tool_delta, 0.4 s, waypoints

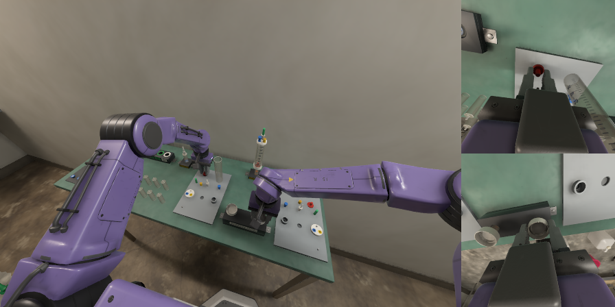R 110 557 259, 0 100 1, 96 0 -29, 42. L -134 607 523, 0 100 1, 96 0 -30, 21. Base. Camera 645, 0 68 74, 100 0 0

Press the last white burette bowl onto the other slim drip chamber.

R500501501500499500489 L502500501500500500500 B500500500
